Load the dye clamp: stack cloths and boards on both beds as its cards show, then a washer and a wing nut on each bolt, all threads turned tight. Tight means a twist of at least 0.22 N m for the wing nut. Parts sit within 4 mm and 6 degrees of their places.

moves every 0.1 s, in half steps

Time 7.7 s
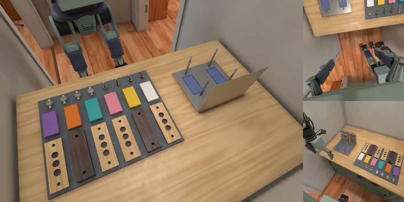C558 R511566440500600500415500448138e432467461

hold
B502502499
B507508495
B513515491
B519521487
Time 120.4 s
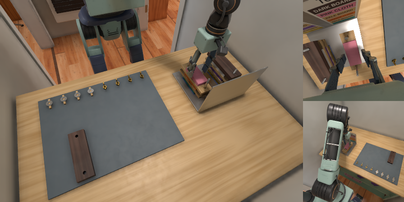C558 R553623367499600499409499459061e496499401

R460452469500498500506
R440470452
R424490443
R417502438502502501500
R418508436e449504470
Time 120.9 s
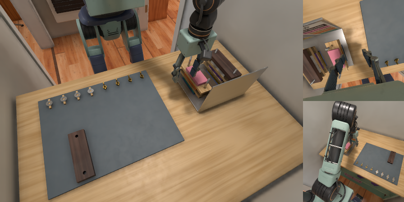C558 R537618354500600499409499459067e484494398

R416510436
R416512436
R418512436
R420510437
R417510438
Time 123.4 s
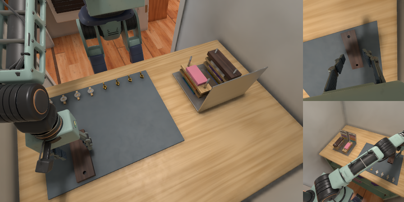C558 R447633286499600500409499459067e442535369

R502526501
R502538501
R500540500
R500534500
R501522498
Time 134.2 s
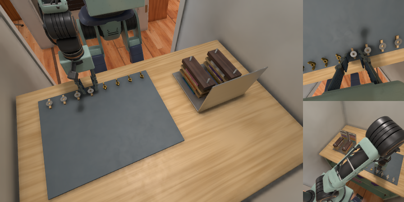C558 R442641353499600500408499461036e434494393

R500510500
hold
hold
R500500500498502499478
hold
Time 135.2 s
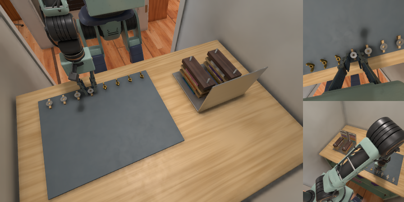C558 R442642353499600499408499461024e434495392

R500488500
R508470503
R517448506
R540442513
R568448523
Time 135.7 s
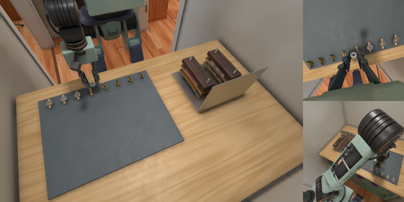C558 R446633354499600499408499461024e437488399

R589460530
R597470531
R599476531
R599478533503498499500e543486517
R599478533e540488518
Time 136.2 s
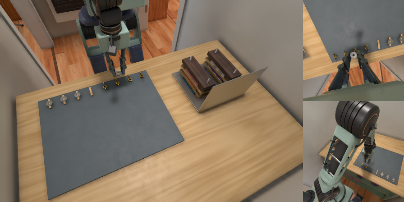C558 R475623363499600499408499461024e452481406

R599478533e542488519
R599478533e543490517
R599478531e543492517
R601476532e541496516
R601476532e540498513
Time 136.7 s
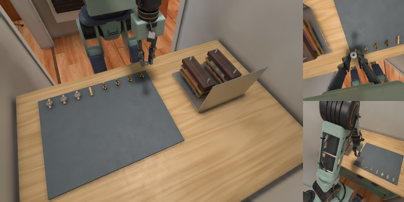C558 R503617372499600499408499461024e464479411

R599478531e540500512
R601478532e541502510
R600478534500498500500e540504507
R599478533
R599480531
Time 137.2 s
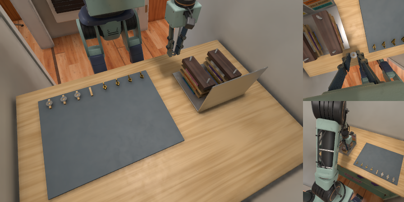C558 R530611381499600499408498460024e476480413

R603484533
R603490533
R600496534
R601498532499498497500
R601500532
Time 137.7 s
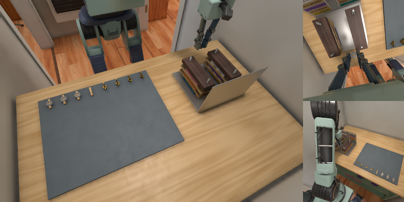C558 R559608390499600499409498459024e492486414

R599504533
R597508531501500498500
R578516524e550542496
R545526515
R521524507
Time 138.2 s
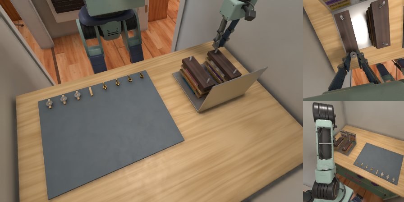C558 R579613396499600499409499459024e506497413

R508512503
hold
hold
hold
hold
R499502497
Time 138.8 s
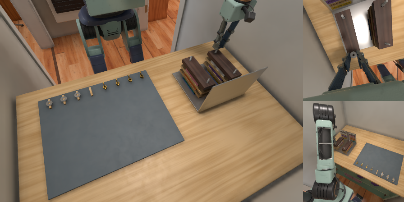C558 R579614396500600499409499459024e507498413

R499504497
R501508498
R500510500
R500512500
R499514502
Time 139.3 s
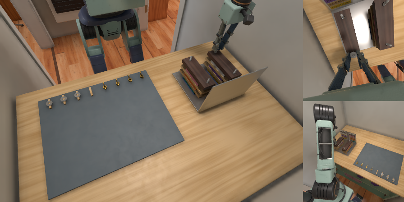C558 R579616396500600499409499459024e508499413

hold
R500502500
hold
hold
R500508500
R500518500
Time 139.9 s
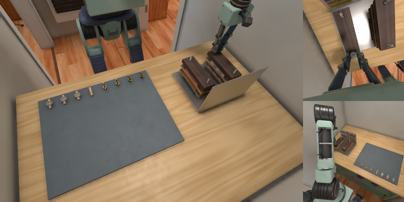C558 R579618396500600499409499459024e508499413

R500520500
R502514501
hold
R500502500500500500510
R500500500500500500504
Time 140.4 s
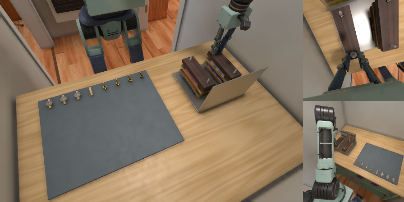C558 R579621396500600499409499459027e510501412

hold
R504502501
R505504504
R496502499
R491502497
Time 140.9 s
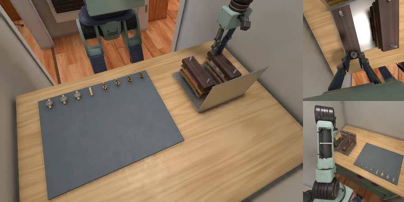C558 R580621396500600499409499459028e510501412

R494502498
R502502501500500500507
hold
hold
hold
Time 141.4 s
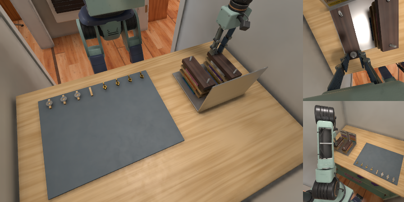C558 R579621396500600499409499459035e510501412

hold
hold
R500484500
R496466499500496500500
R485452495500490500500
R471454492500486500515
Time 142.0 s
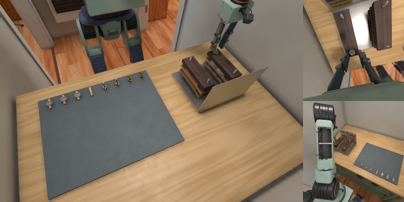C558 R577613396500600499411499454035e506497413

R455468489500476500500
R443482487500470500500
R437492485500466500500
R436498483499466502500
R438500483501466503500
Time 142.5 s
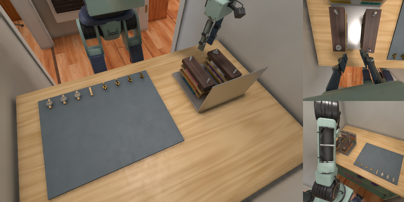C558 R561610392500600498428499430050e494489412

R437500485501466503500
R437504485500466500500e454486487
R437506485500466500500
R436510485500468500500
R436514483499466502500
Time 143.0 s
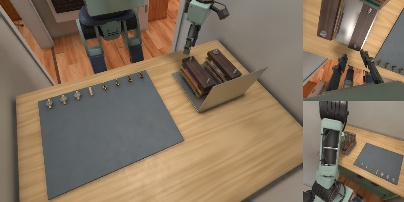C558 R545611388500600499451499413050e481484409

R437518485501466503500
R437522485502468501500
R437524485500466500500
R437524485500466500500
R436524485499466502500
